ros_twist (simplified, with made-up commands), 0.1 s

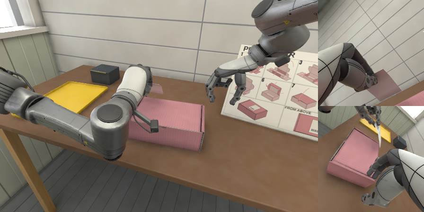R 659 -247 142, 0 0 -100, 1 100 0, 46, tips 13 20 134, 25 81 136, 7 82 135, -11 44 72. L 584 -18 183, 87 14 -47, -47 -7 -88, 0, tips 18 -45 133, 18 -57 135, 7 -48 68, -11 -46 60. Base. Camera 122 -234 411, 79 31 -52, 38 -92 3

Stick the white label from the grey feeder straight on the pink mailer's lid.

right_twist: {linear: {x: 0.000, y: 0.000, z: 0.000}, angular: {x: 0.00, y: 0.00, z: 0.00}}
right_gripper: {position: 0.046}
right_thumb: {thumb_x: 0.000, thumb_y: 0.000, thumb_z: 0.000}
right_index: {index_x: 0.000, index_y: 0.000, index_z: 0.000}
right_middle: {middle_x: 0.000, middle_y: 0.000, middle_z: 0.000}
right_ring: {ring_x: 0.000, ring_y: 0.000, ring_z: 0.000}
left_twist: {linear: {x: 0.010, y: -0.194, z: -0.001}, angular: {x: 0.00, y: 0.00, z: 0.00}}
left_gripper: {position: 0.000}
left_thumb: {thumb_x: 0.000, thumb_y: 0.000, thumb_z: 0.000}
left_index: {index_x: 0.000, index_y: 0.000, index_z: 0.000}
left_middle: {middle_x: 0.000, middle_y: 0.000, middle_z: 0.000}
left_ring: {ring_x: 0.000, ring_y: 0.000, ring_z: 0.000}
cmd_vel: {linear: {x: 0.000, y: 0.000}, angular: {z: 0.00}}
